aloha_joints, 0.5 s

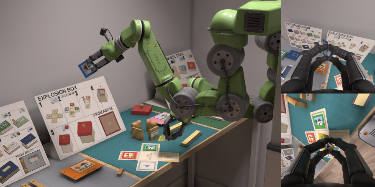R joints -46 -21 37 103 30 -112 -125, 392 88 97, 39 25 -88, -80 -37 -46, 0, tips 18 -3 145, 18 8 146, -18 7 147, -18 -4 146. L joints 17 -12 85 79 43 -119 129, 581 341 439, 80 20 -57, 24 -97 0, 0, tips 18 5 146, 18 -7 146, -18 -7 146, -18 5 146. Torso joints 728. Base. Camera -547 1414 833, 60 -73 -32, -77 -63 -1
[0.302, -0.206, 1.479, 1.373, 0.753, -2.077, 2.246, 0.00, 0.018, 0.005, 0.146, 0.018, -0.007, 0.146, -0.018, -0.007, 0.146, -0.018, 0.005, 0.146, -0.807, -0.359, 0.640, 1.796, 0.529, -1.954, -2.179, 0.00, 0.018, -0.003, 0.145, 0.018, 0.008, 0.146, -0.018, 0.007, 0.147, -0.018, -0.004, 0.146, 0.728, 0.000, 0.000, 0.000]

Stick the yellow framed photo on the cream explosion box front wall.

[0.302, -0.206, 1.479, 1.373, 0.752, -2.077, 2.246, 0.00, 0.018, -0.007, 0.140, 0.019, 0.012, 0.136, -0.018, 0.009, 0.138, -0.017, -0.013, 0.137, -0.865, -0.353, 0.595, 1.804, 0.456, -1.866, -2.294, 0.00, 0.019, 0.008, 0.140, 0.018, -0.009, 0.137, -0.018, -0.015, 0.134, -0.019, 0.012, 0.138, 0.728, 0.000, 0.000, 0.000]
